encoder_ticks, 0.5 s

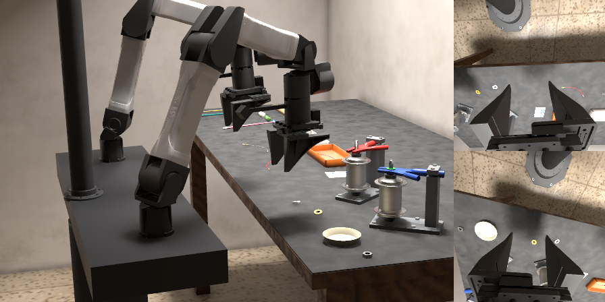R joints 26 28 82 70 91 22, 375 -130 141, 2 0 -100, -7 100 0, 65. L joints 22 15 92 69 91 21, 353 170 173, 8 -1 -100, 2 100 -1, 75. Camera -180 -1650 568, 27 93 -24, 96 -28 -3
2343,2368,2977,2839,3078,2300,65,2296,2223,3090,2828,3087,2283,75

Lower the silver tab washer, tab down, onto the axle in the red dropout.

2374,2404,2941,2759,3015,2041,52,2296,2223,3090,2828,3087,2283,75
